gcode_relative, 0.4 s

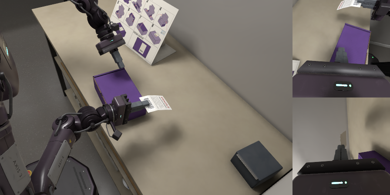R 488 -162 998, 99 -4 -14, -14 2 -99, 0. L 504 79 985, 16 -69 -71, -97 -22 0, 0. Base. Camera 198 -618 1665, 35 55 -76, 87 -48 6

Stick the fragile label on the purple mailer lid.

T1 G91 G1 X-39.9 Y81.6 Z-4.1 A-0.3 B-0.4 C0.0 S0.0
T2 G91 G1 X0.1 Y0.4 Z-0.1 A0.0 B0.0 C0.0 S0.4
